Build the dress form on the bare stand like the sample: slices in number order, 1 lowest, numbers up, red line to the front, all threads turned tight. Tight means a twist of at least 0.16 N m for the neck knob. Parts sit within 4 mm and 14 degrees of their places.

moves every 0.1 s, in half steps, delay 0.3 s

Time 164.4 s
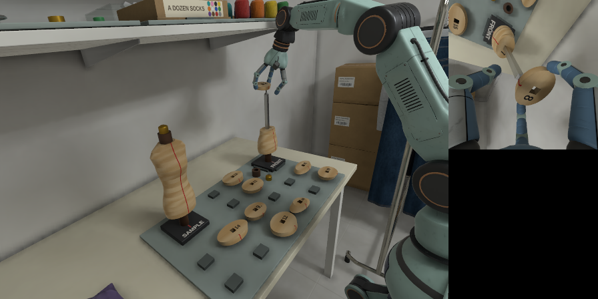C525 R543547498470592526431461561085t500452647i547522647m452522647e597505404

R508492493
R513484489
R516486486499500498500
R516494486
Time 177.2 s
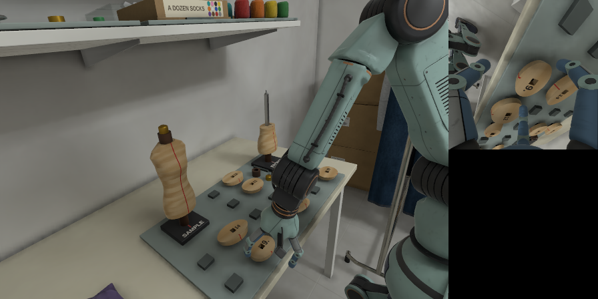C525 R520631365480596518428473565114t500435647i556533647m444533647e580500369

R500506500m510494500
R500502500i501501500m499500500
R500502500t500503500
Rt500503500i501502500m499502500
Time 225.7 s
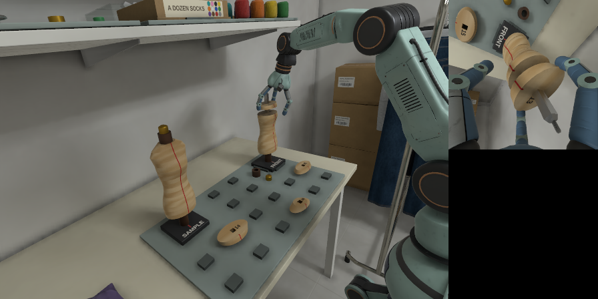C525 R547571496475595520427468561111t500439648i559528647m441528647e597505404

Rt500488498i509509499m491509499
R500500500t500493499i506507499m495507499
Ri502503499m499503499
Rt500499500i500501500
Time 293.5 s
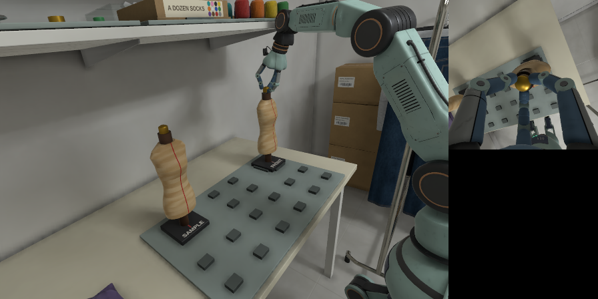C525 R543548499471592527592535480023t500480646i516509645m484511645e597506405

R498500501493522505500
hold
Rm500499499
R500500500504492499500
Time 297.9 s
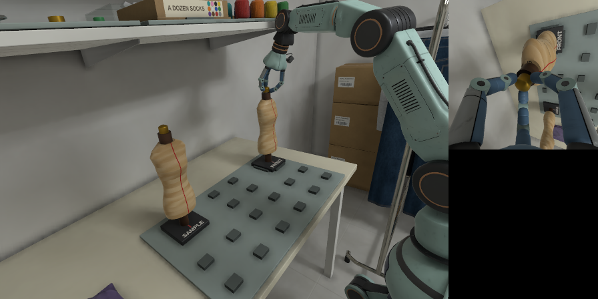C525 R543548499471592526491525404025t500481646i519510646m483511646e596506405

R501502502468602529500t500504499i495499499m504495498
R500502500468602529500m504494498
R500502500468602529500
R498500501468600529500i495499498
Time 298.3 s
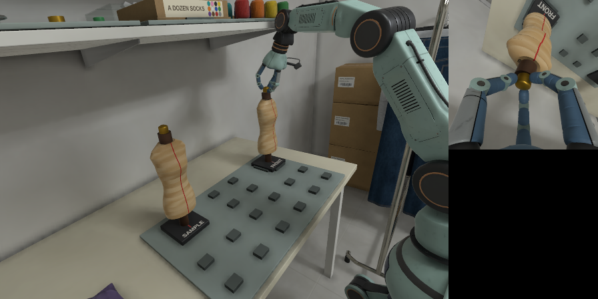C525 R543548499471592526424494436024t500481646i518510645m483511646e596506405

R498500501468600529500
R501502502467600527500i494499498
R500502500467600527500
R498502501470600528500
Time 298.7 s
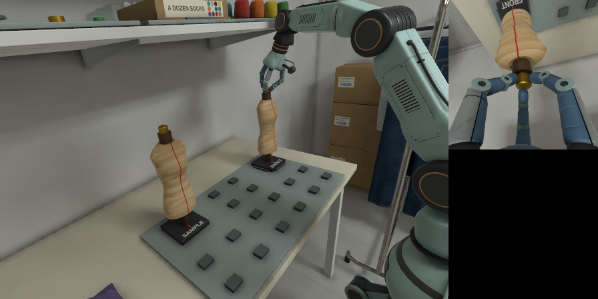C525 R543548499471592526405469501023t500482646i518510646m483510646e596506405

R498502501468602529500
R498502501468600529500i494497498m503498499
R499502503470600528500
R498500501470602528500
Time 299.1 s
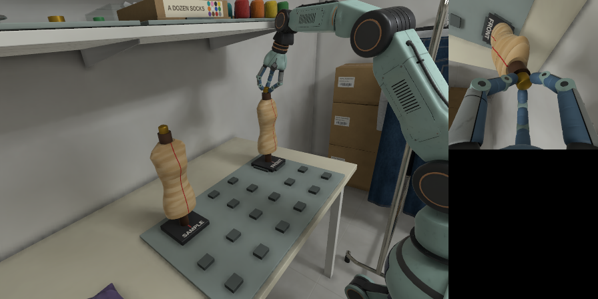C525 R543548499471592526443461572022t500482646i518511646m484508645e596506405

R498500501468602529500
R501502502468600529500
R501502502468602529500t500504498i495499498m503499499
R501500502468602529500
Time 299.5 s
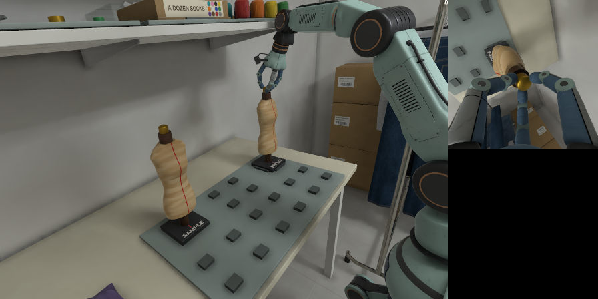C525 R543548499471592527528481594023t500481646i518510646m483508645e596506405

R499500503470600528500
R498502501470602528500t500505498m502497499
R500502500468604529500
R501500502468602529500
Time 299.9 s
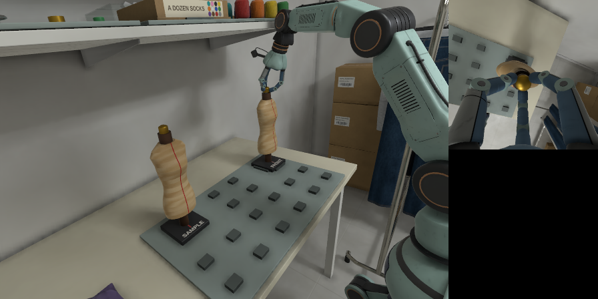C525 R543548499471592526586513549022t500480646i517509646m484509645e596506406

R501500502468600529500t500504498i498499499m502497499
R500500500468602529500t500501500i499500500m501499500
R500502500471594525500t500499500i501501500m500500499
R500502500483558517500t500497500i503502500m499501499
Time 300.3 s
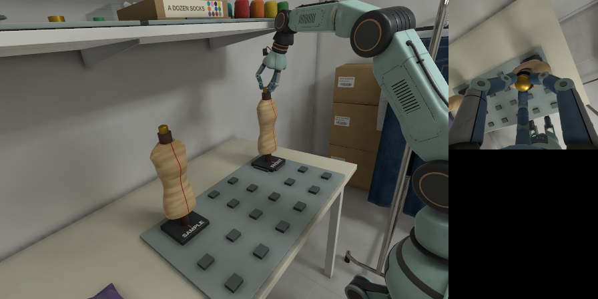C525 R543548499471592526588536470023t500480646i516509645m483509646e596506406

R498500501494522506500
Rm499500500
R500500500
R500500500501492497500
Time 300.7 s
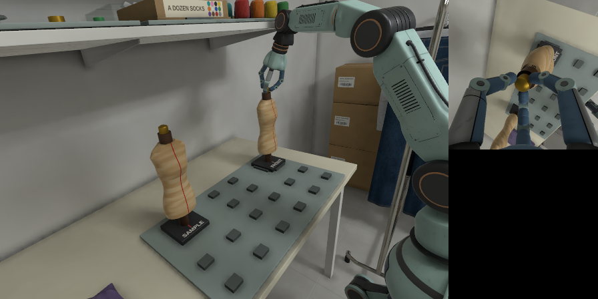C525 R543548499471592527552539424027t500478646i518510645m482511646e596506405

R500500500513456489500i499500500
R500500500526418478500t500499500i500500501
R500500500532402471500i501501501m499500501
R500500500532400471500m499501501
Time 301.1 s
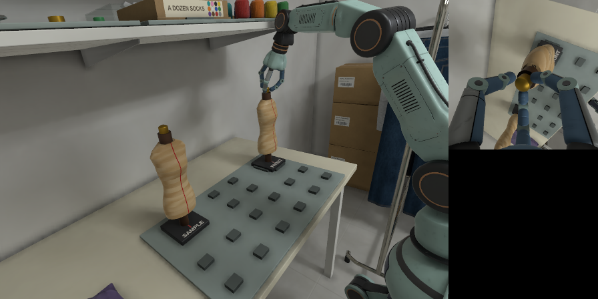C525 R543548500471592526557539428029t500477646i519511645m481511646e596506406

R500500500532398471500
R500500500530400472500
R500502500530398472500
R501502502531400474500m499502500
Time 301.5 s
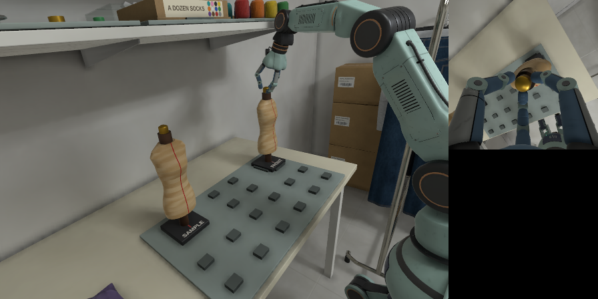C525 R543548499471592527595531496030t500476646i520511646m480511646e596506405

R501500502532398471500m498502501
R500500500532400471500m498503501
R500502500532398471500m498502501
R500500500532398471500m499500500
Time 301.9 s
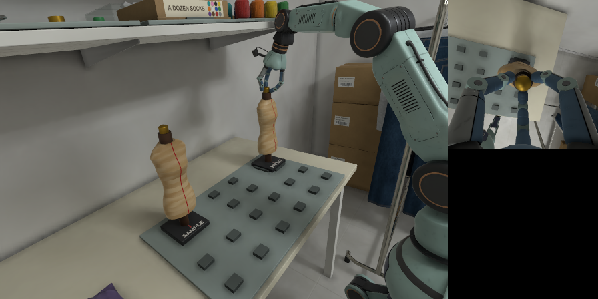C525 R543548500471592526573503568030t500476646i520512646m481511646e596506406

R500500500530398472500i501500500m500499500
R500500500530398472500
R500500500532400471500
R500500500532400471500
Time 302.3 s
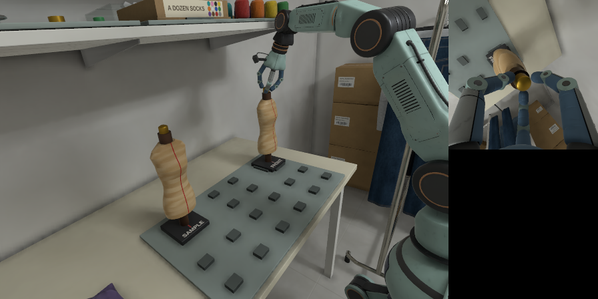C525 R543548500471592527502473596032t500476646i520512646m479513647e596506406

R500500500530398472500
R500500500530398472500
R500500500532400471500
R500500500532400471500
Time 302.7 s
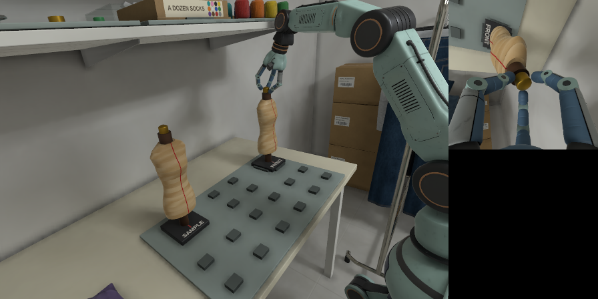C525 R543548499471592527438461568032t500476646i521512646m479512647e596506405

R500500500532398471500
R500500500530398472500
R500500500530398472500
R500500500532398471500
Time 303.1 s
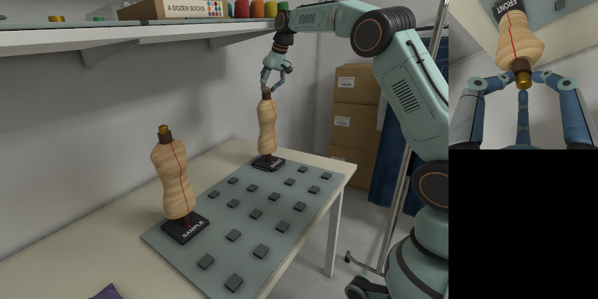C525 R543548500471592527404475485032t500476646i521512646m479512647e596506405

R500500500533400473500
R500500500533400473500t500504500i496498500m504498500
R500500500532398471500
R500500500530404472500t500499500i499500500m501499500
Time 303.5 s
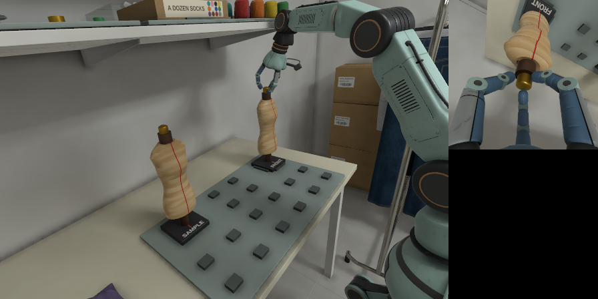C525 R543548500471592526441505419032t500476646i521512646m479512647e596506405

R498500501519440483500t500501499i496497498m504498498
Rt500503498i494496497m506497497
R500500500m506497497
Rt500502499i496497498m504498498
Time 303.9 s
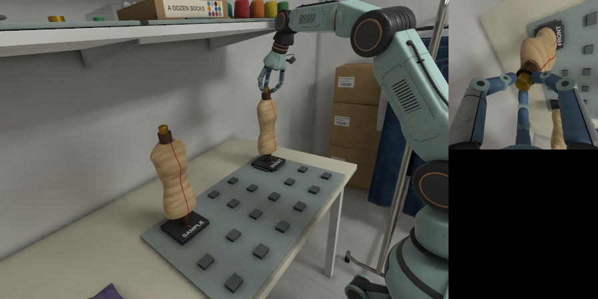C525 R543548499471592527511531405028t500478646i519511646m481511647e596506405

R501500502497506503500t500501500i497498499m502499499
R500500500486542514500
R500500500474582522500m503499499
R500500500469598526500m503497499
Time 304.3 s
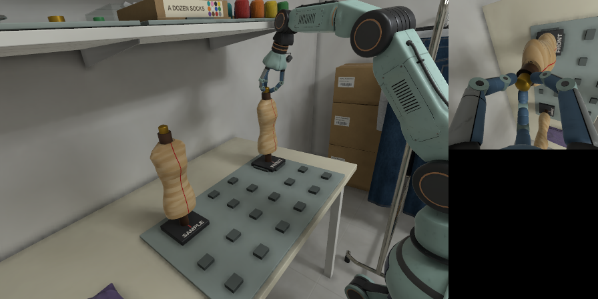C525 R543548499471592527514532406025t500480645i518511646m483510646e596506405

R498500501470600528500i496499498m503497498
R499502503470602528500t500502499i495498498m504496498
R501502502468602529500t500504499i495497498m505496498
R501500502468600529500
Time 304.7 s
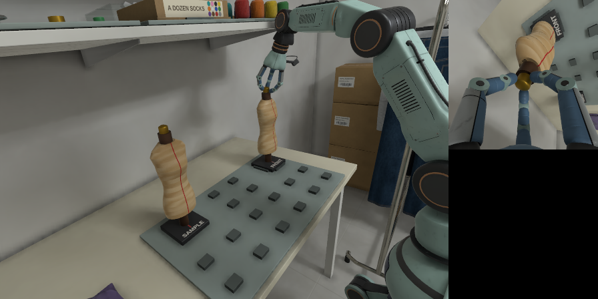C525 R543548499471592526453510412025t500480645i518510646m483511646e596506405

R501502502468600529500i494499498
R500502500468600529500
R500500500468602529500m504495498
R500500500467602527500
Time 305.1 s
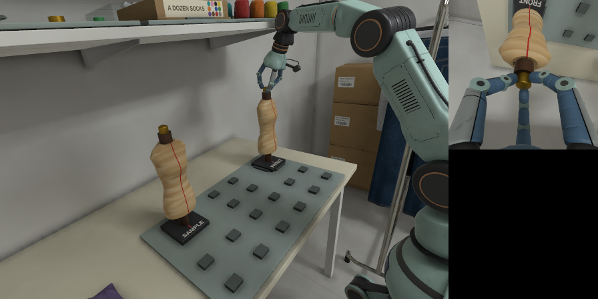C525 R543548499471592526407479470023t500482645i519509646m484511646e596506405

R498502501468602529500
R498502501468602529500
R500500500468600529500
R498502501468602529500
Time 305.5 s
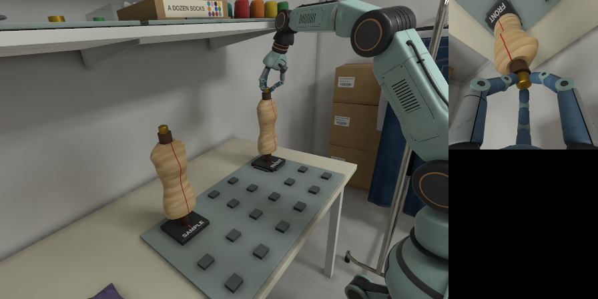C525 R543548499471592526422462549022t500482645i518509646m485510645e596506405

R498502501468604529500
R498502501468600529500i495497498m502497499
R498502501468602529500
R498502501468600529500
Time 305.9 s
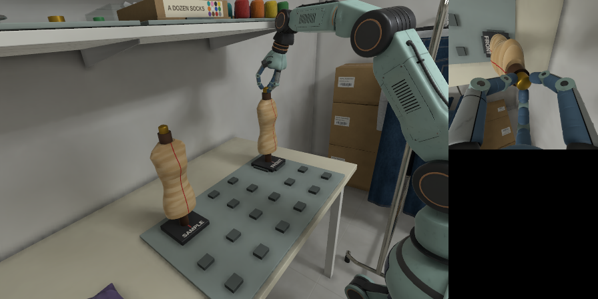C525 R543548499471592526479467592022t500481646i518509646m485510645e596506405

R498502501468602529500t500505498i496499499m500496500
R499504503468600529500
R498504501468602529500
R501502502468604529500i497500499m503496498
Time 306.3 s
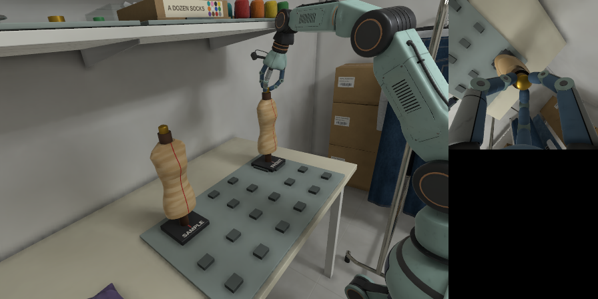C525 R543548499471592526563498578022t500480646i517507645m485511645e596506405

R501502502468602529500
R501502502470600528500
R500500500468600529500t500504498i498500500m503497499
R498500501468600529500t500501499i499500500m501499499
